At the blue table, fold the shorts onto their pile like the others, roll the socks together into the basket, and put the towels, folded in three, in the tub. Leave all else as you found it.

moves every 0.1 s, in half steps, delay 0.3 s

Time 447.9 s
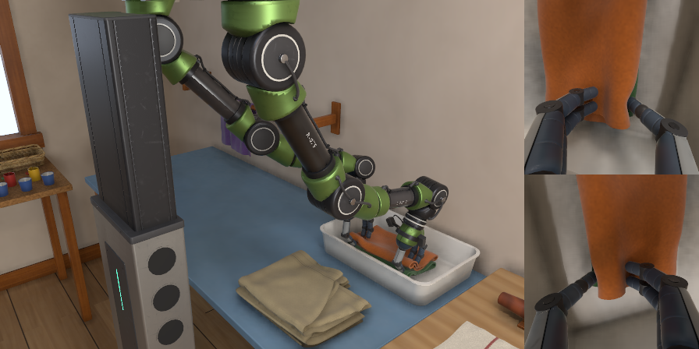C522 R600688540511596525579477557041t500470646i512529646m488529647e537608492 L573688578527596503421524443041t500530646i512471647m488471647e493596570

R491496495t500496500i500504500m500504500 L490496497t500503500i500497500m500497500
Rm500504500 Lt500504500i500496500m500496500
Rt500498500i500502500 L494498497
R496498499t500499500
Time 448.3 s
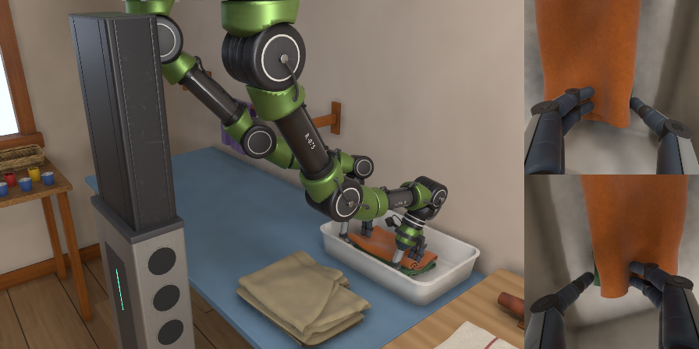C522 R599687539511596525579477557052t500465646i512534646m488534647e535609491 L572687577527596503421524443052t500535646i512466647m488466647e491598569

hold
hold
hold
hold
hold
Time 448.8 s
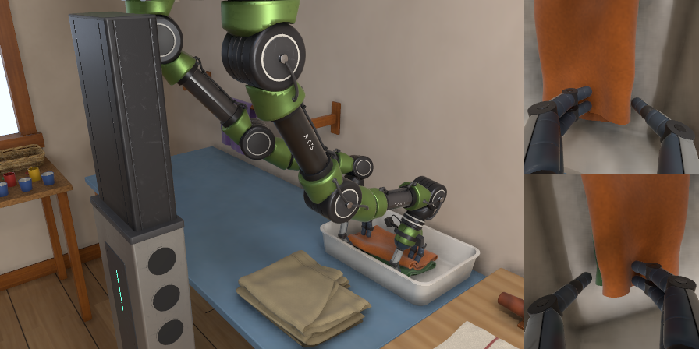C522 R599687539511596525579477557055t500463646i512536646m488536646e535609491 L571687577527596503421524443056t500537646i512464647m488464647e491599569

hold
R498496500 L494496499
R496496499
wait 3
R496484499503500494500 L494484497503500496500
R494468497508500489500 L493468495508500489500
